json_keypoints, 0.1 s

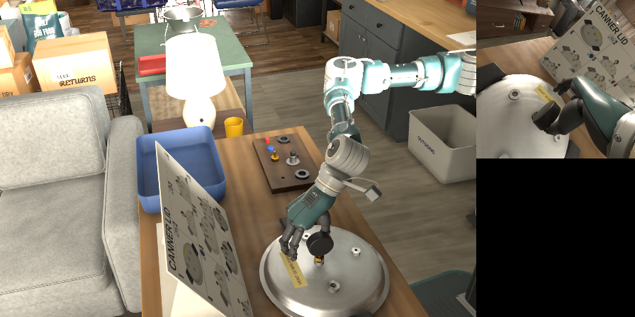R 642 38 98, 0 0 -100, 99 16 0, 73, tips 12 3 124, 24 92 125, 6 92 126, -10 40 66, -21 39 60. Base. Camera 988 663 829, -25 -79 -57, -94 34 -6
{"arm": {"points": [641.6, 37.6, 217.9, 595.6, 30.2, 97.8, 687.9, 44.9, 97.9], "thumb": [12.2, 3.5, 124.2], "index": [23.7, 91.9, 125.5], "middle": [6.4, 91.9, 125.6], "ring": [-9.7, 40.3, 65.9], "little": [-21.4, 39.0, 59.6]}, "base": [0.0, 0.0, 0.000]}

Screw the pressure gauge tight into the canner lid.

{"arm": {"points": [637.3, 62.5, 217.5, 589.9, 53.3, 97.5, 684.8, 72.1, 97.6], "thumb": [13.7, -0.3, 123.7], "index": [23.6, 91.4, 125.9], "middle": [6.3, 92.1, 125.6], "ring": [-9.8, 40.4, 65.7], "little": [-21.1, 38.9, 58.7]}, "base": [-0.1, 0.1, 0.001]}
